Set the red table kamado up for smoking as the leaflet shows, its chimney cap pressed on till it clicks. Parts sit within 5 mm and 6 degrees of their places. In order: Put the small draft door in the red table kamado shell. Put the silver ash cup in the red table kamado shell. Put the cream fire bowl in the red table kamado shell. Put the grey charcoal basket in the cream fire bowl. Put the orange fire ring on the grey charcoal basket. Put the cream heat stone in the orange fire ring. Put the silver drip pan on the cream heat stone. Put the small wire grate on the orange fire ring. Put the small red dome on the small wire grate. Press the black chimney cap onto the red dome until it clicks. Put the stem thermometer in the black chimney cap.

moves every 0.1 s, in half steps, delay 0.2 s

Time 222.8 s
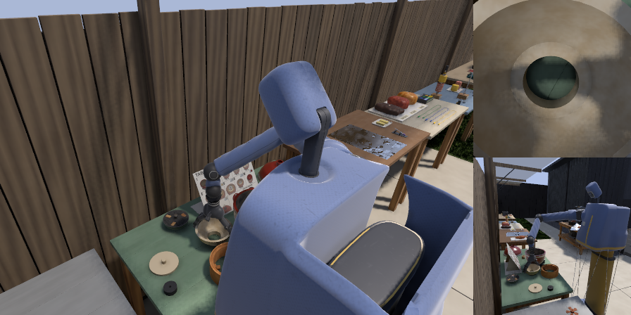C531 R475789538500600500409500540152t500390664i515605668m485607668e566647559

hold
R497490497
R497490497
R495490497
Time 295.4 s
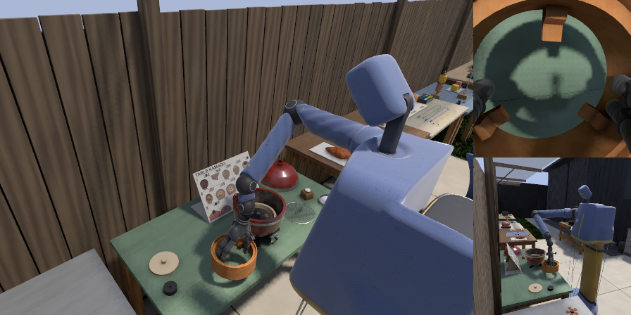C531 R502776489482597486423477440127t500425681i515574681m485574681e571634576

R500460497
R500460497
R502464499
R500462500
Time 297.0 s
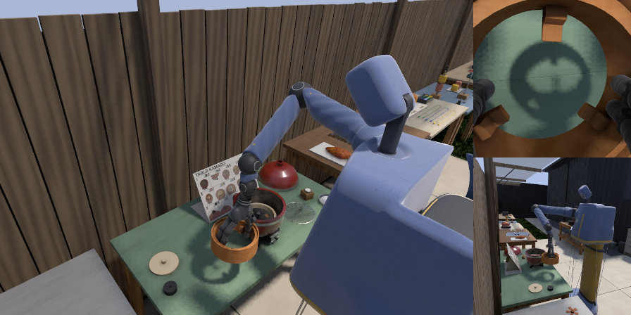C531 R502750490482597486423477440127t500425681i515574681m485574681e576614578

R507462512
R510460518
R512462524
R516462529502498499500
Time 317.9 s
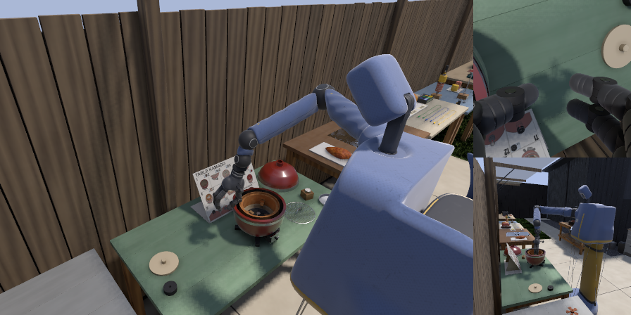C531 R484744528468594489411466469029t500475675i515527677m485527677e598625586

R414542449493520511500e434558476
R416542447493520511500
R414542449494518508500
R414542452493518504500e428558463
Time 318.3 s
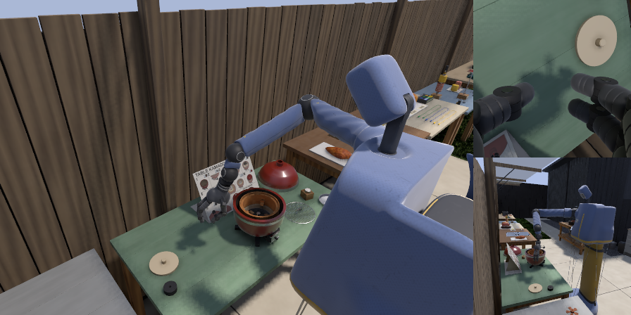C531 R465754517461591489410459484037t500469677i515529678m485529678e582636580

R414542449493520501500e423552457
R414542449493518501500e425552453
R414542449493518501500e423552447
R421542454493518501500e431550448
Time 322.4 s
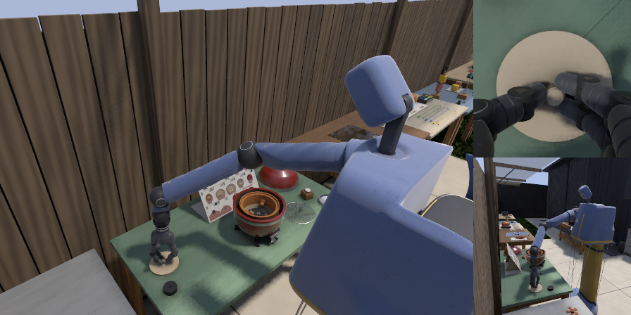C531 R419796495498599489401499511008t500483676i515512678m485517678e518664521

R502452499
R506424501500502500500t500517492i500490495m500485494e499452524
R513406503t500519491i500489495m500483493
R524396511500506500500t500521490i500487494m500481492
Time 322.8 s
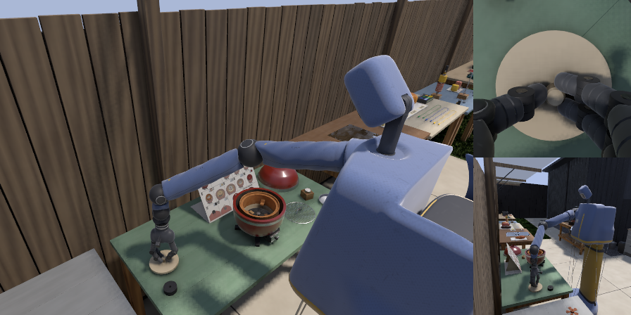C531 R419790495498599489401499512008t500484676i515511677m485517678e519658526

R538400518499510498500
R551410528499512498500
R565420532499512498500i500488495e553460571
R576434539500510497500e564466572
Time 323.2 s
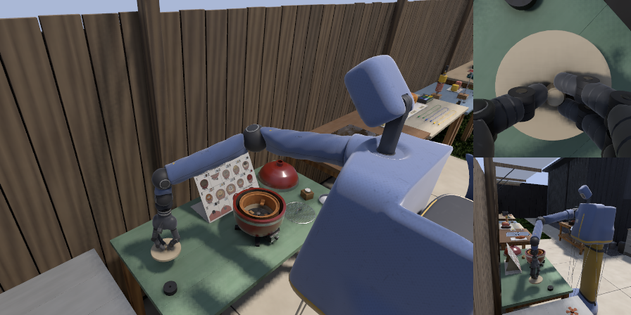C531 R425769498497599490401499517007t500484676i515511677m485517678e527646540

R583448541502510499500e565454571
R588458544499512498500e566444568
R591462545499512498500e574456566
R591468545499510498500e579474562
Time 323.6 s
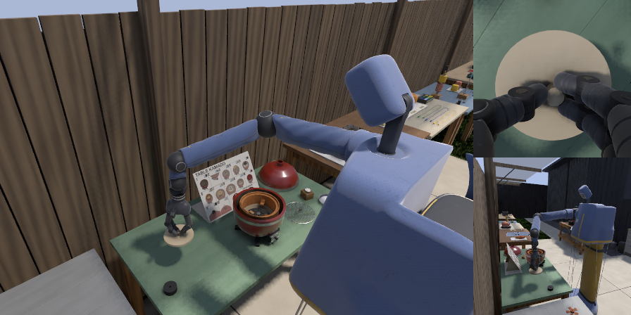C531 R442756507496600491403499525007t500484676i515511677m485517678e542636557

R591470545499510498500
R590468547499512498500
R590468547500512497500
R591466545500510497500e586480546
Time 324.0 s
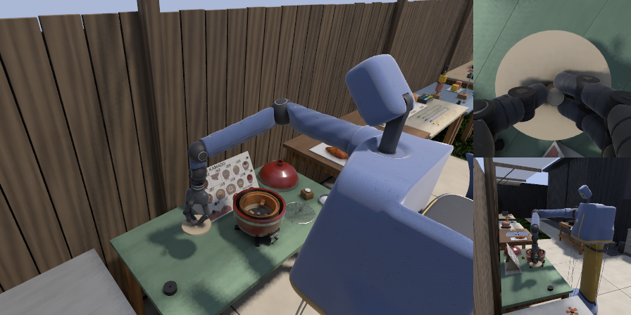C531 R459751516495599491405498532007t500484676i515511677m485517678e557631568

R589466543499510498500e592476543
R591466545499510498500e595478541
R591468545499510498500e596484538
R588466544499512498500
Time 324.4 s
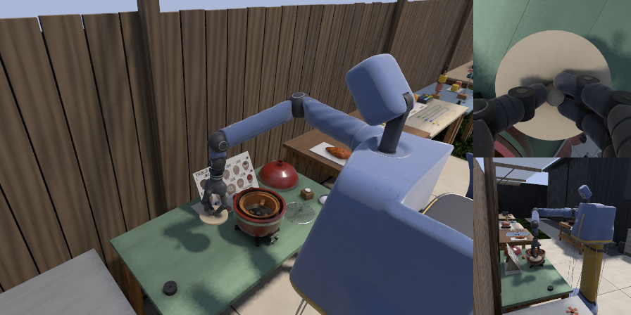C531 R482743528494599491409499541007t500484676i515511677m485517678e583626581

R589470543500512497500
R589466546502510499500e601480523
R588466544500510500500e606478519
R588466544499512498500e605476515
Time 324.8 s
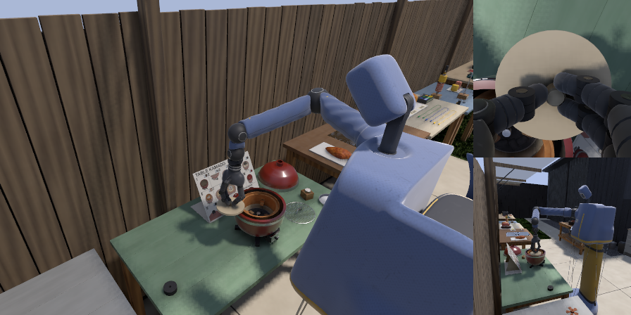C531 R502737539494599491413499549007t500484676i515511677m485517678e606622587

R591468545499512498500e598458506
R591472545500510497500e598458503
R587482543502510499500e598484500
R569516534500508500500e582514500
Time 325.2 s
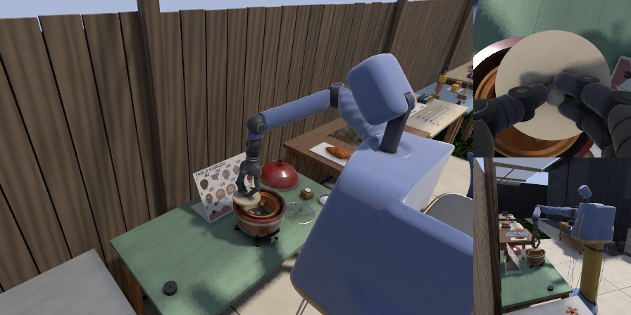C531 R522731549493599492417499556007t500484676i515511677m485517678e629614589

R547546523499506498500e552530501
R524552511499504498500e524532501
R507538502e506522501
R500518497
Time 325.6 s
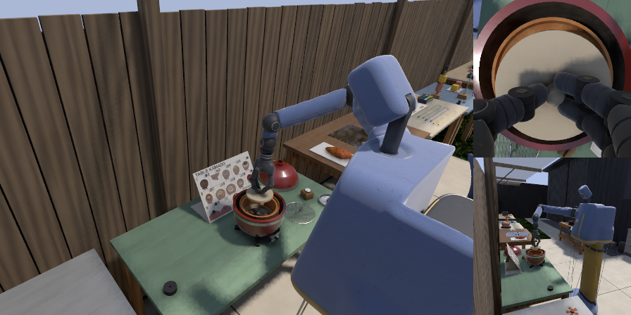C531 R536737556493599491421499561007t500484676i515511677m485517678e641619590

hold
hold
hold
hold
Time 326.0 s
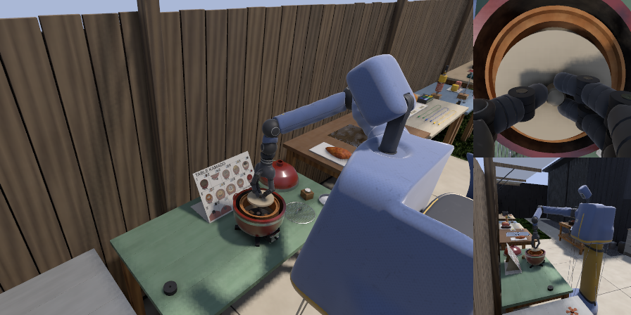C531 R536741557493599491421500561007t500484676i515511677m485517678e641620590

R496518495506500501500
R494542492510500500500
R496560493508500501500
R498566494506500501500
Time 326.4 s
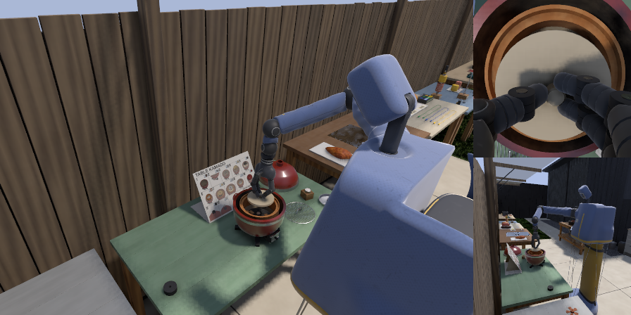C531 R536744557493600494421498561007t500484676i515511677m485517678e638623590

R500554497e490528500
R500536497
R499522496501500502500i500489496m500480492
R501520494t500515493i500492497m500485494
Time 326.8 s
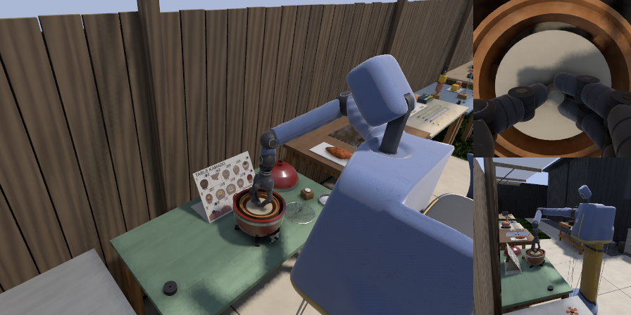C531 R535758556493600497421496561007t500484676i515511677m485517678e635629590

Rt500505498i500497499m500495498
Rt500499500i500501500m500501500
Rt500498500i500502500m500502500
Rt500497500i500504500m500503500
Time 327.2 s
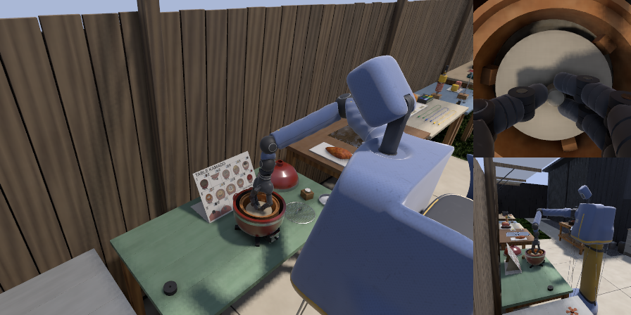C531 R535761556492600497421496561008t500484676i515511677m485518679e635631590

Rt500496500i500505500m500504500
Rt500488500i500516500m500510499
R500498497t500490500i500516500
Rt500493500i500510500m500505499
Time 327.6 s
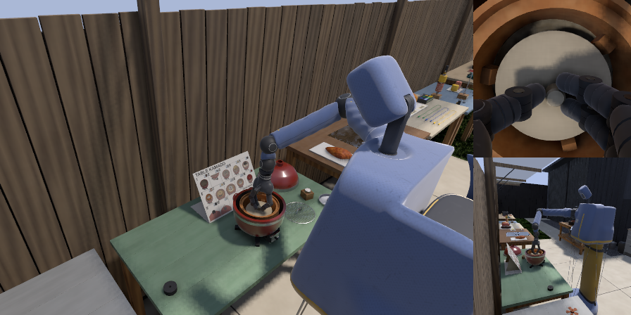C531 R535762556492600497421496561016t500480676i515515677m485522679e635631590

Ri500503501m500501500
Rm500499500
hold
hold
R500476497t500495500i500505500m500504500
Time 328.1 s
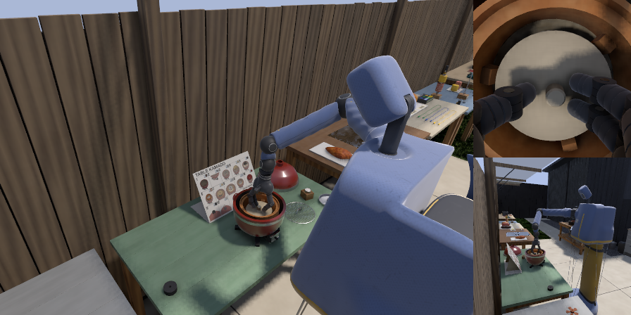C531 R535762556492600497421496561034t500471676i515527678m485528678e635631590

R502454499t500492500i500508500m500508500
R506430501503504500500i500508500e518462500
R515416503504508499500e527452498
R537416514507512499500t500498500e552456497
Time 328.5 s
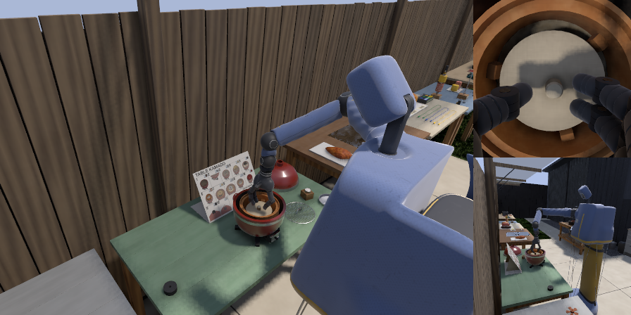C531 R536753556492600498422495562046t500465676i515534678m485534678e637626590

R559432524508516501500e576470492
R579462534510520502500e599484489
R590492540510520502500e601498485
R591514542511520501500
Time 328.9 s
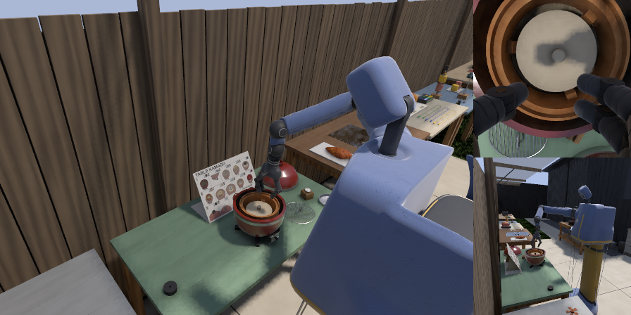C531 R548739562491599505430490570050t500463676i515536678m485536678e653619588

R588528539511520501500
R587532537510520502500
R587532537511518504500
R588532539511518504500e600520465
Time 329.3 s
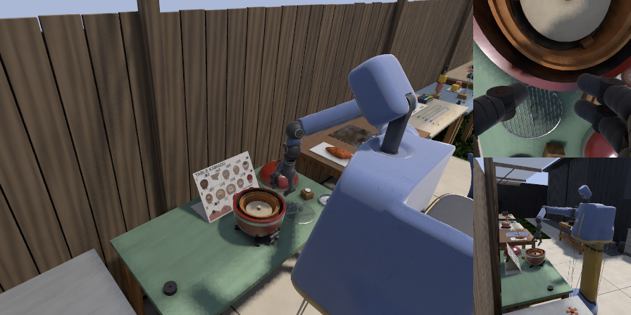C531 R567744572490598514442483579050t500463676i515536678m485536678e674623584

R588530539511520504500e596518460
R587530537511520507500e600520455
R586532538511518507500e602520448
R586530538511518507500e598520443
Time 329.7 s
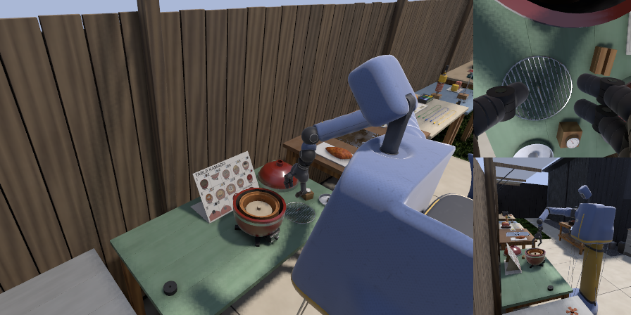C531 R587752582489597523455474585050t500463676i515536678m485536678e696627575

R588530539511520507500e595510443
R588534539511520507500
R587532540512518508500
R588532539509518508500
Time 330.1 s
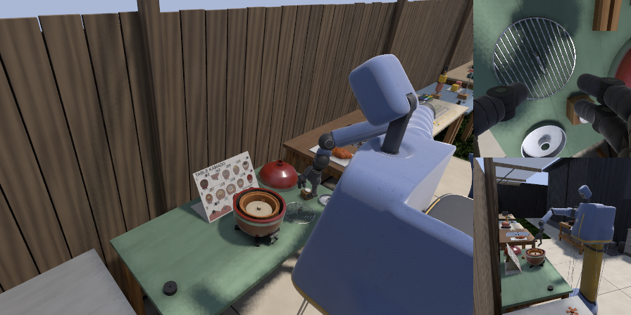C531 R606760591488594532469466589050t500463676i515536678m485536678e715630563

R590532540506518508500
R588532539502516509500
R588532539499516508500
R587530540499518508500
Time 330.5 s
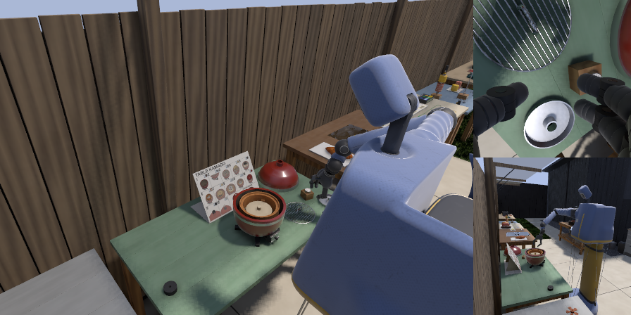C531 R626768601488592537483461591050t500463676i515536678m485536678e730631550

R586530538499518508500
R582528537499516506500e531502465
R573524533499514506500e523504474
R556518527499512506500
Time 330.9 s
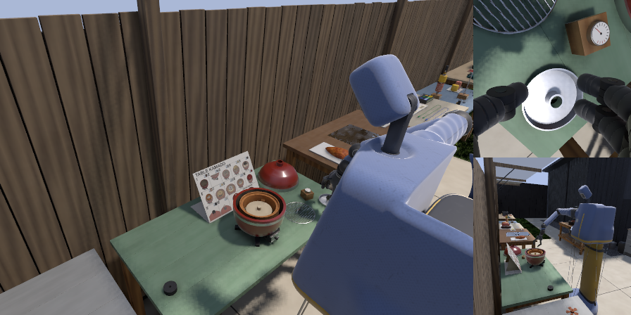C531 R645775610487592537497462593050t500463676i515536678m485536678e738630542

R540512517500508503500
R518504506501504502500
R506498501
hold
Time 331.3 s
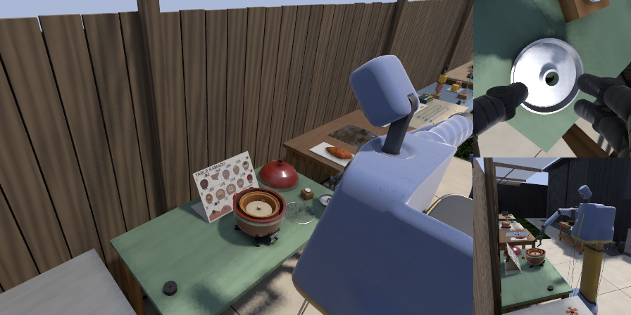C531 R654779615487592538504463593050t500463676i515536678m485536678e741630539

hold
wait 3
R497496497
hold
hold
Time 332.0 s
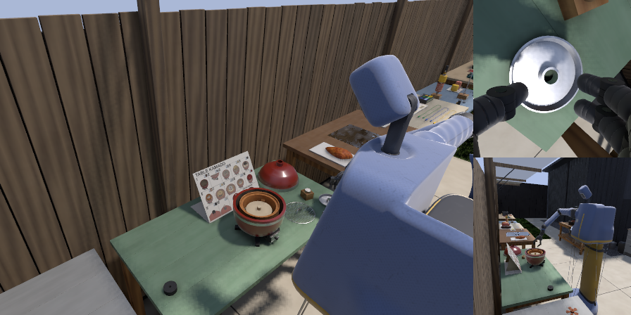C531 R654779615487592538504462593050t500463676i515536678m485536678e741630539

hold
R500504503493500501500t500501500i500498499m500499500
R499512508486498501500t500505499i500495499m500496499
R497522515477498503500t500502500i500498500m500499500
R498528520471498503500t500506499i500495499m500495499
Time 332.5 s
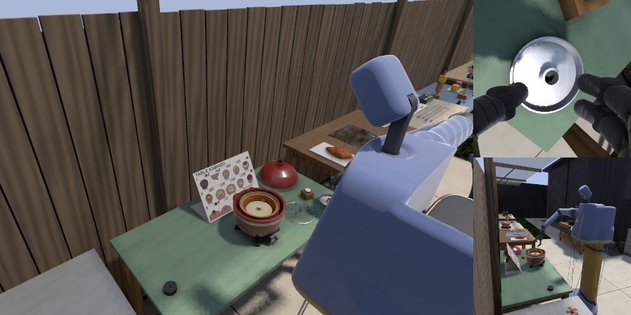C531 R654780615487593534504466594049t500463676i515535678m485536678e739631541

R498532523468498503500t500499501i500501501m500500501
R499532521468498503500i500501500
R498536517473498502500
R499540511480498501500t500501500i500499500m500499500
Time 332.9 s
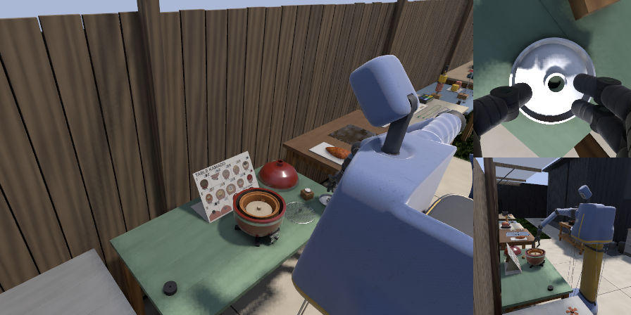C531 R653787620484598514503487599043t500467676i515532678m485533678e728632552

R499540506487500500500t500504499i500497499m500497499
R500532500t500501500i500500501m500499500
R502516496i500499500m500499500
R500502497t500499500
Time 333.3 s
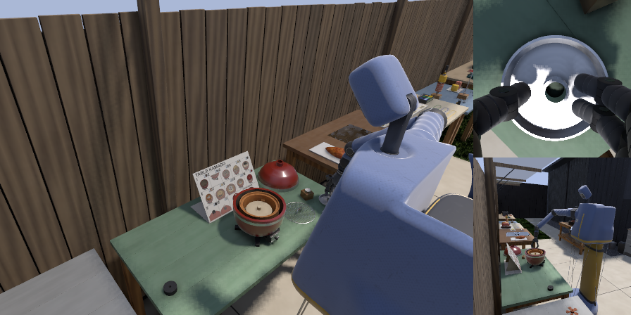C531 R653796622483598500502501600042t500467676i515532678m485532678e718635560

hold
Rt500504500i500496500m500496500
Rt500505500i500495500m500495500
Rm500495500
